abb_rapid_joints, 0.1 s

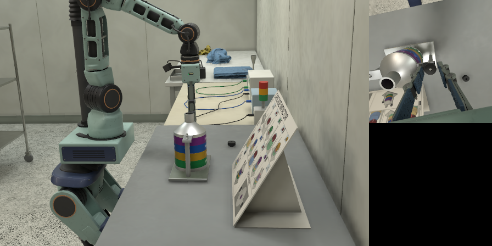R joints 127 7 119 121 -7 63 170, 363 -74 1028, 0 -1 -100, -10 100 -1, 39. Torso joints 304. Base. Camera 501 -1590 1442, -10 95 -28, 99 10 -4
MoveAbsJ [126.9,6.9,118.6,120.8,-7.4,62.5,169.7], vmax, fine, tool0;
g_MoveTo 39.3;
Set_torso [303.9];
Set_base [0.0,0.0,0.0];

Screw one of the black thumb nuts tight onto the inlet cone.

MoveAbsJ [126.9,6.9,118.6,120.8,-7.4,62.5,169.8], vmax, fine, tool0;
g_MoveTo 50.2;
